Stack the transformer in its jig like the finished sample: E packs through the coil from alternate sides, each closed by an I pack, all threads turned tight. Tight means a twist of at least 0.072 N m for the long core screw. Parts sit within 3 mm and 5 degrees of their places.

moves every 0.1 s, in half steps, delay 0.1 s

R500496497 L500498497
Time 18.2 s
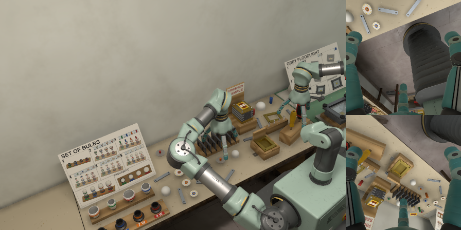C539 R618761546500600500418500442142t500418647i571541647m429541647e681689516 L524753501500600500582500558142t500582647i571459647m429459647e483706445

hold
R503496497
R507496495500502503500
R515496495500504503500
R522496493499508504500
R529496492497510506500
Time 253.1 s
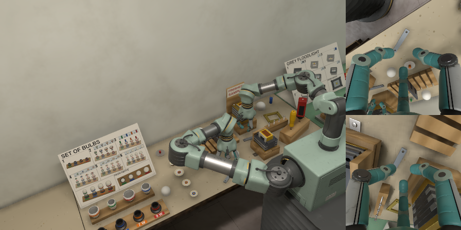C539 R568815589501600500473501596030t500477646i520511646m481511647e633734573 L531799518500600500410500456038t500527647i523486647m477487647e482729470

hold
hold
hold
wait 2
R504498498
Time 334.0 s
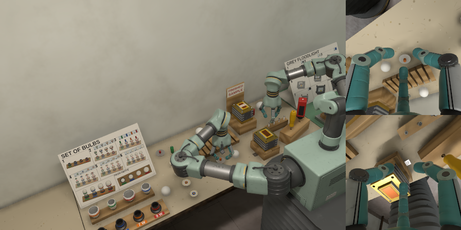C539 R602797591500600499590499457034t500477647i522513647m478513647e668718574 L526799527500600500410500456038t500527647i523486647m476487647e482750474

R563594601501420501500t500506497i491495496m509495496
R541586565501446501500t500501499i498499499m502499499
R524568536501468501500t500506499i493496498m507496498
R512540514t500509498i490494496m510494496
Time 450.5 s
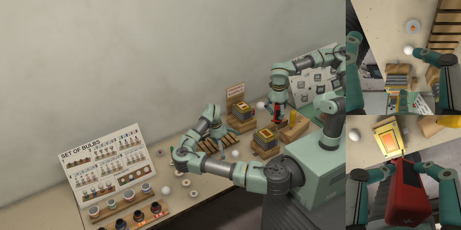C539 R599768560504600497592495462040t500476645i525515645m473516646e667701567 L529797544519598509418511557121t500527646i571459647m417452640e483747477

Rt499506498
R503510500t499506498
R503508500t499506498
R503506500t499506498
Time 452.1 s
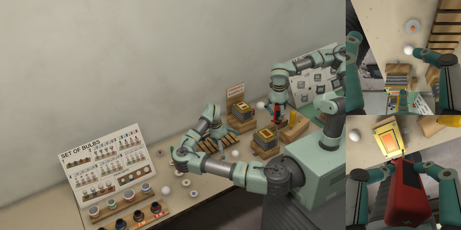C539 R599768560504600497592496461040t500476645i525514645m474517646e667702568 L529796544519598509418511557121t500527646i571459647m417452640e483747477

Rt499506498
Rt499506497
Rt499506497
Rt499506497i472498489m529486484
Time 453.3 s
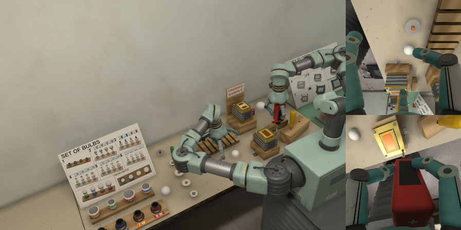C539 R599769560504600498593495464041t500477645i531507645m481524645e666701568 L529796544519598509418511557121t500527646i571459647m417452640e483747477

Rt500509496i467509490m519470484
Rm518469484
R503508500499508499500
Rt500510496m517468484
R503506500m516467484
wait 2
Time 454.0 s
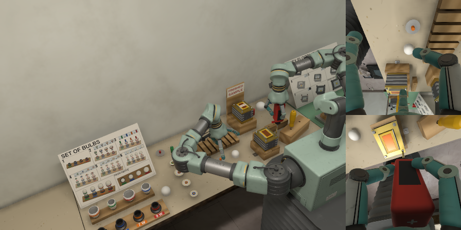C539 R599769560504600498593495463040t500476644i531507645m480521645e666701568 L529796543519598509418510557121t500527646i571459647m417452640e483747477

R501496499500500500500t500511496m516468485
hold
hold
hold
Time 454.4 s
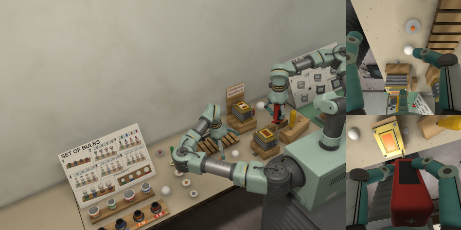C539 R599768560504600498594495466040t500476645i530507645m479519645e666701568 L529797544519598509418511557121t500527646i571459647m417452640e483747477

R501498499t500512495i467508489m516469485
hold
R500498497500488500500
R498496496500460500500
R500496494500434500500
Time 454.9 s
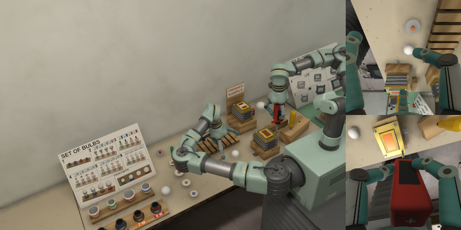C539 R599768560504600498596495472039t500476645i529509645m476516645e666701567 L529796544519598509418511557121t500527646i571459647m417452640e483747477

R498496493500416500500i467506489m517472486
R497498492500426500500
R500498492500450500500i473502489m523479486
Ri478499490m528484485
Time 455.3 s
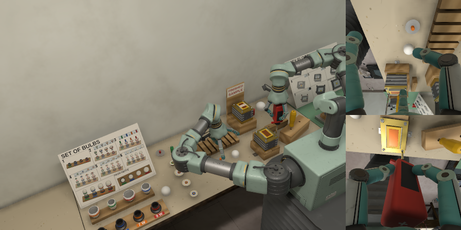C539 R599768559505600500599495511039t500476645i518516644m466506646e665700567 L529797544519598509418511557121t500527646i571459647m417452640e483747477

Rt500513495i481497492m531487486
R503496497i483496492m531490486
Ri483495493m532491487
hold
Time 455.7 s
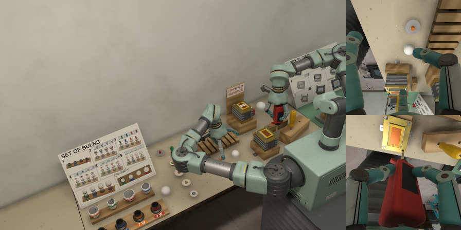C539 R599768559505600500599495515039t500477645i518517644m466507646e665700567 L529796544519598509418511557121t500527646i571459647m417452640e483747477

R501492499i484493492m533492486
R501486499
R501476499t499510496i483491492m534493486
R500464497
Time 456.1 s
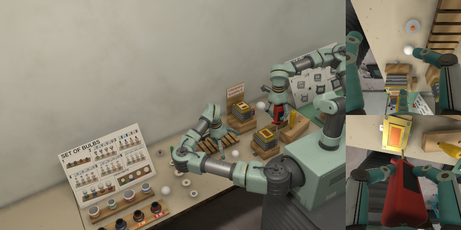C539 R599767559505600500599495514039t500477645i519517645m467509646e666700567 L529797544519598509418511557121t500527646i571459647m417452640e483747477

R487464491500514500500t499510495i483490491m534493485
R467472480500536500500t499510495
R445484471500558500500t499510496i481491490m533492485
R432492465499574501500t499509496
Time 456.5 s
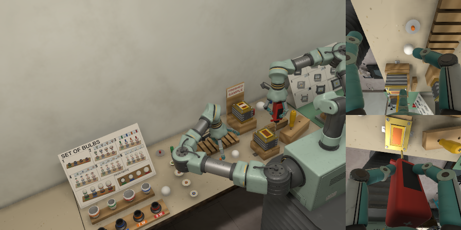C539 R595763557505600499600495501039t500477644i523514646m470513646e662698566 L529796544519598509418510557121t500527646i571459647m417452640e483747477

R433500466499570501500t499509496m532490485
R448506471499558501500t499509496i478492490
R467508480499538501500t499509496m532490485
Rt499509496
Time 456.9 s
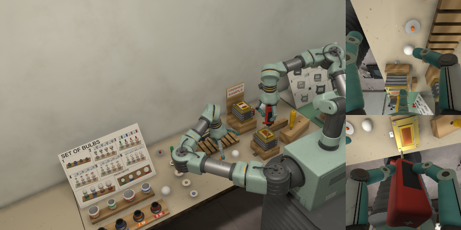C539 R586764553504600497595496469039t500477644i523514646m471513646e653699566 L528797544519598509418511557121t500527646i571459647m417452640e483747477

Rt499509496m532491485
Rt499509497
Rt499509497
Rt499508497
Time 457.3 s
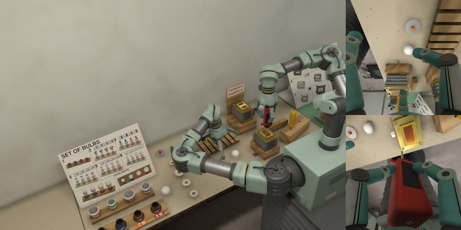C539 R585765552503600497594496465039t500477645i524513646m472514646e652699566 L529797544519598509418511557121t500527646i571459647m417452640e483747477

Rt499508497i477494490
R506496500t499508497
R511498499t499508497
Rt499508497m532490485
Rt499508497
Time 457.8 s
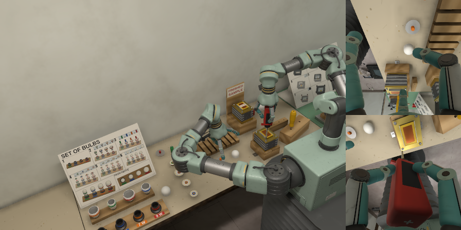C539 R586765553503600497594496465039t500477645i524513646m472514646e653699566 L529797544519598509418511557121t500527646i571459647m417452640e483747477

Rt499508496i476494489m531491485
R504496498t499508496
Rt499508496i476495489
Rt499507497i475495489
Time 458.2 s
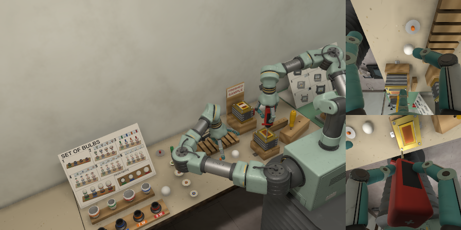C539 R586765553503600497594496465039t500477644i525513646m472515646e653699566 L529797544519598509418511557121t500527646i571459647m417452640e483747477

Rt499507497
R504500498t499507497
R503504500t499507497m531491485
R503508500t499507497
R503510500t499507497
R503512497t499506498
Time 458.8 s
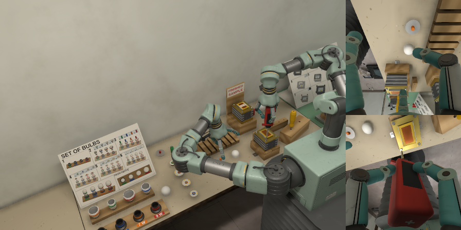C539 R586767553503600497594496465039t500477644i525513646m472515646e653700566 L529797544519598509418511557121t500527646i571459647m417452640e483747477

R503512497500502500500t499506498i474495489
R503512497t499506498
R503512497t499506498i474496489
Rt499506498
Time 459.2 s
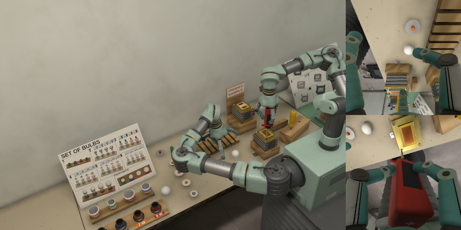C539 R586767553503600497593496465039t500477644i525513646m473515646e653701567 L529796543519598509418510557121t500527646i571459647m417452640e483747477

R503508500t499506498
R503506500t499505498
Rt499505498m531492485
Rt499505498
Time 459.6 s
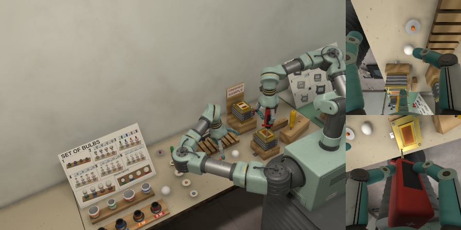C539 R586767553503600497593496465039t500477644i525513645m473515646e653701567 L529797544519598509418511557121t500527646i571459647m417452640e483747477

Rt499505498
R503506497500502500500t499505498
Rt499505499
Rt499505499i473496489
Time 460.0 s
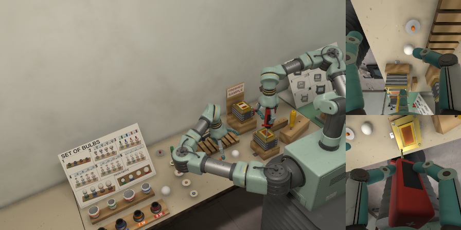C539 R586768553503600497593496464039t500477644i525513645m473515645e653701567 L529797544519598509418511557121t500527646i571459647m417452640e483747477

Rt499505499
Rt499505498
Rt499505498m532492486
Rt499505498
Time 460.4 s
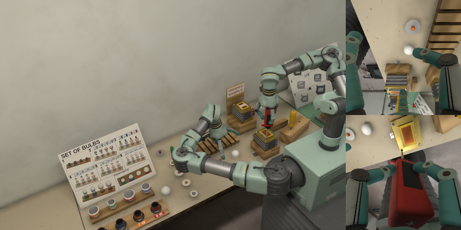C539 R586768553503600497593496464039t500477645i525513645m473515645e653701567 L529797544519598509418511557121t500527646i571459647m417452640e483747477

Rt499505498m532492485
Rt499505498
Rt499505498
Rt499505498m532492485
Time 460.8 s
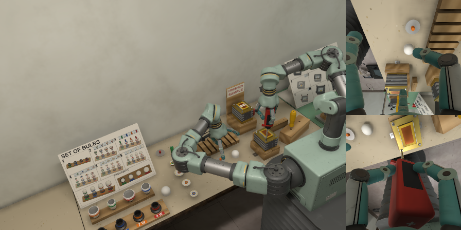C539 R586768553503600497593496464039t500477644i525514645m473515645e653701567 L529797544519598509418511557121t500527646i571459647m417452640e483747477

Rt499504498
Rt499504498i473495488
Rt499504498
Rt499505498
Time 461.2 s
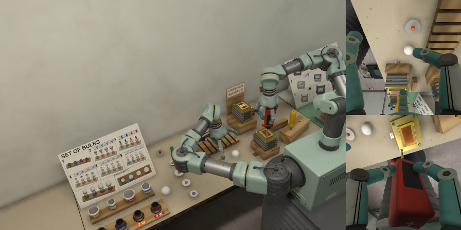C539 R586768553503600497593496464039t500477644i525513645m473515645e653701567 L529797544519598509418511557121t500527646i571459647m417452640e483747477

Rt499505499
Rt499505499
Rt499504499
Rt499505498
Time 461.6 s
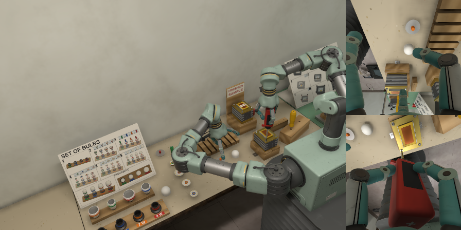C539 R586768553503600497593496464039t500477644i525513645m473515645e653701567 L529797544519598509418511557121t500527646i571459647m417452640e483747477

Rt499505498
Rt499505498
Rt499504498
Rt499504498m532492485
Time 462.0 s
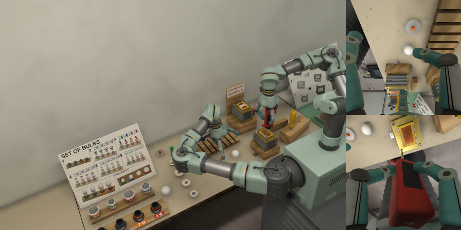C539 R586768553503600497593496464039t500477644i525513645m473515645e653701567 L529797544519598509418511557121t500527646i571459647m417452640e483747477

Rt499504498
Rt499504499
R504504498t499504499
R504506498t499504499
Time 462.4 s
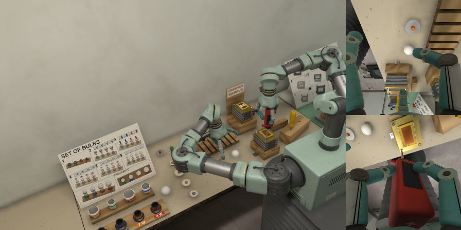C539 R586768553503600497593496464039t500477644i525513645m473515645e653701567 L529797544519598509418511557121t500527646i571459647m417452640e483747477

Rt499505498
Rt499505498
Rt499504498
Rt499504499
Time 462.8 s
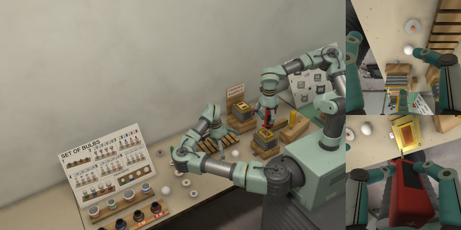C539 R586768553503600497593496464039t500477644i525513645m473515645e653701567 L529796543519598509418510557121t500527646i571459647m417452640e483747477

R501506499500502500500t499504499
Rt499504499
Rt499504498
Rt499504498
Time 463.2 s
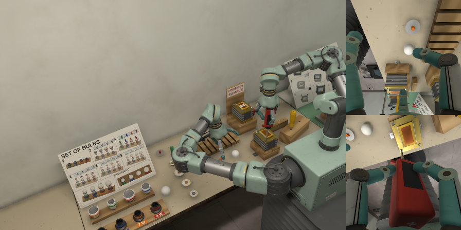C539 R586768553503600497593496463039t500477644i525513645m473515645e653701567 L529796544519598509418511557121t500527646i571459647m417452640e483747477

Rt499504499
R504506498t499504499
R504506498499502499500t499504499
Rt499504498
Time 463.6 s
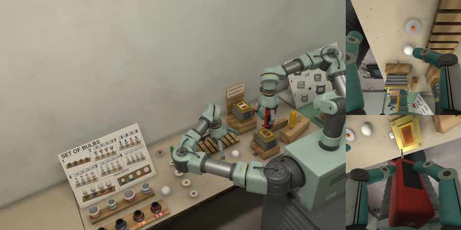C539 R586768553503600497593496463039t500477644i525513645m473515645e653701567 L529797544519598509418511557121t500527646i571459647m417452640e483747477

Rt499504499
Rt499504499
R501506499t499504499
Rt499504498
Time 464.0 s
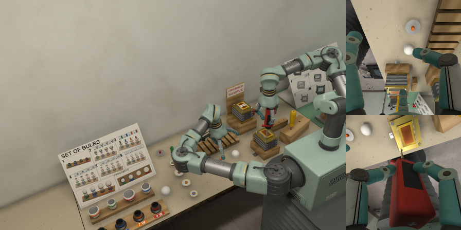C539 R586768553504600497593496462039t500477644i525513645m473515645e653701567 L529797544519598509418511557121t500527646i571459647m417452640e483747477

Rt499504498
R504506498500502500500t499504499
R504506498t499504499
Rt499504499
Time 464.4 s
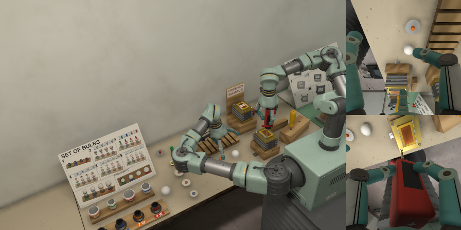C539 R586769553504600497593495462039t500477644i526513645m474516645e653701567 L529797544519598509418511557121t500527646i571459647m417452640e483747477

Rt499504499
Rt499504499i471498489m529489486
Rt499504499m529486485
R503496500500500500500t499505499i469502489m528482485
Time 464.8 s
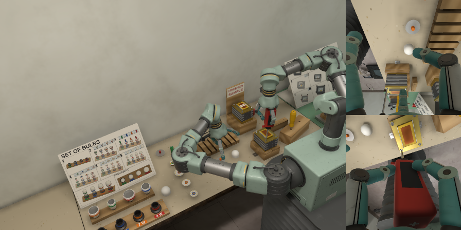C539 R586769552503600497593496463040t500477644i528508645m478523645e653701567 L529796543519598509418511557121t500527646i571459647m417452640e483747477

Rt499505498i469504489m526478484
Rt499506498i468507490m523476485
Rt499507497m522475485
Rt499507497m521474485
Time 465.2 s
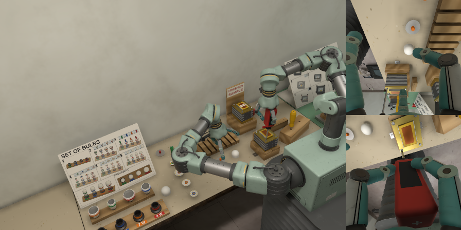C539 R586769552503600498593496465041t500477645i530506645m480524645e653701567 L528797543519598509418511557121t500527646i571459647m417452640e483747477

R504496501499492499500
R503496500499460499500t499508497i467509490m520473485
R500496500500430500500
R499496499499406501500m519474486
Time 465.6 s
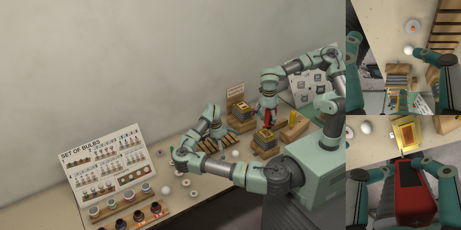C539 R586769553504600498598496480040t500476645i528509645m476520645e653701567 L529797544519598509418511557121t500527646i571459647m417452640e483747477

R497496497499410501500
R500496497500436500500t499509496i473502490m526480485
R500496497500466500500i476499490m529485485
Rt499508497i478496491m531489486
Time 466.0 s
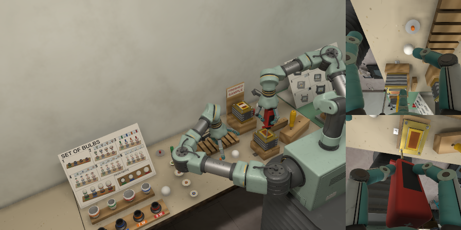C539 R586768553504600499598496518039t500477644i521516645m469510645e652700566 L529797544519598509418511557121t500527646i571459647m417452640e483747477

R503496497t499508497
Rt499507497i479494490m532491485
R504496498500502500500t499507497m533492485
Rt499507497i479493490
Rt499507497m533493485
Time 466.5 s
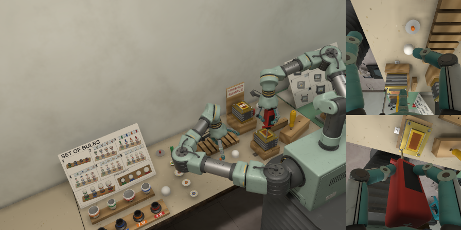C539 R586768553504600499598496520038t500477644i521516645m469510645e652700566 L529797544519598509418511557121t500527646i571459647m417452640e483747477

R501490499t499507497i479492490
R501482499t499507497m533493485
R500470503500504500500t499506497m533493485
R496462510500510500500t499506498m533494485
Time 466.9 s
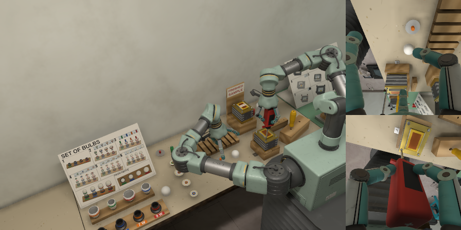C539 R586766553504600499598496519038t500477644i523515645m471512645e652699566 L529797544519598509418511557121t500527646i571459647m417452640e483747477

R484466532500530497500t499506498
R473478556500550497500t499506498i477493490m533493485
R461490578500568494500t499506497m533493485
R457498588500576494500t499506497i476493489
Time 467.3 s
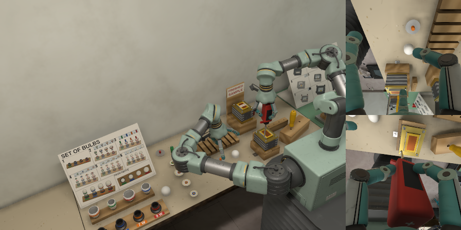C539 R582763559505600498600495500038t500477644i524514646m472513645e649698565 L529796543519598509418510557121t500527646i571459647m417452640e483747477

R464504578500568494500t499506498m532493485
R472508561501554496500t499506498
R483508536503534497500t499506498i474494489
Rt499506498
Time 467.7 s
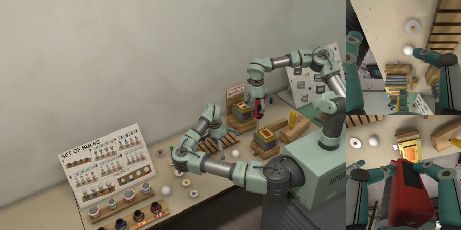C539 R577765570507600496595492469038t500477645i525514646m473514645e643701565 L528797544519598509418511557121t500527646i571459647m417452640e483747477

Rt499505498m532493485
R503496500t499505498i474494488
Rt499505498
Rt499505498
Rt499505498i473494488
R501496499t499505498m532493485
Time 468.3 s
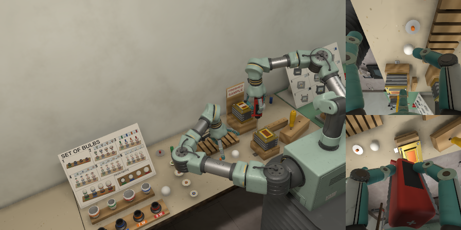C539 R576765571508600496594492466039t500477645i525514646m473514645e642701565 L529797544519598509418511557121t500527646i571459647m417452640e483747477

R500496500t499505498
Rt499505498
Rt499504498i473495488
Rt499504498
Rt499504498
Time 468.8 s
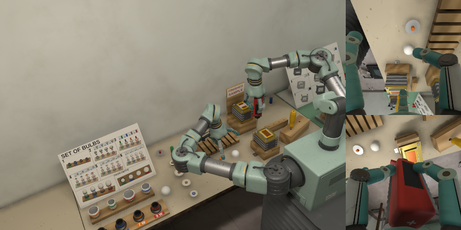C539 R576765571508600496594492466039t500477644i525514646m473514645e642701565 L529797544519598509418511557121t500527646i571459647m417452640e483747477

Rt499504498
Rt499504498
Rt499504499
R503494497t499504499
R503494494t499504499
Rt499505498m532494485
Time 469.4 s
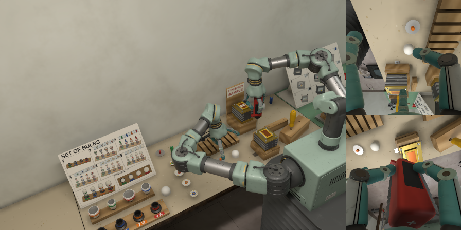C539 R576765571508600496594492466039t500477645i525514646m473514645e642701565 L529797544519598509418511557121t500527646i571459647m417452640e483747477

Rt499505498
Rt499504498
Rt499504498i472494487
Rt499504498
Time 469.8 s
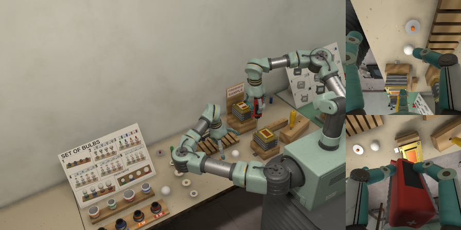C539 R576765571508600496594492466039t500477644i525514646m473515645e642701565 L529797544519598509418511557121t500527646i571459647m417452640e483747477

Rt499504498
Rt499504499
R504500498t499504499m532494486
R504506498t499504499
